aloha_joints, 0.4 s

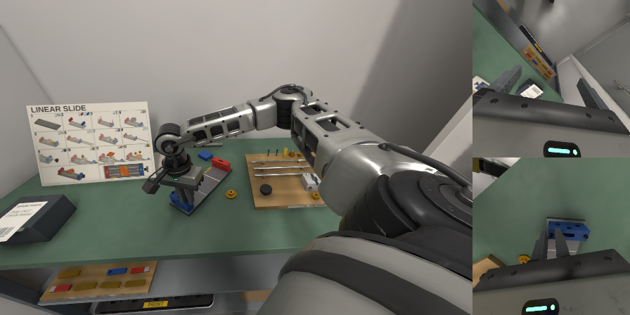R joints 94 41 -103 104 -89 79 -62, 437 -164 62, 0 0 -100, 83 56 0, 15. L joints -35 134 52 96 125 -93 38, 420 262 302, 0 0 -100, 0 100 0, 110. Torso joints 440. Base. Head -43 36. Camera 104 -60 449, 59 -55 -59, -68 -73 0
[-0.615, 2.331, 0.912, 1.679, 2.180, -1.624, 0.671, 1.00, 1.644, 0.723, -1.806, 1.809, -1.560, 1.375, -1.081, 0.14, 0.440, 0.000, 0.000, 0.000, -0.749, 0.628]

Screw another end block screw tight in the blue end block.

[-0.616, 2.333, 0.913, 1.675, 2.181, -1.625, 0.670, 1.00, 1.652, 0.719, -1.817, 1.806, -1.555, 1.368, -1.942, 0.00, 0.439, 0.000, 0.000, 0.000, -0.749, 0.628]
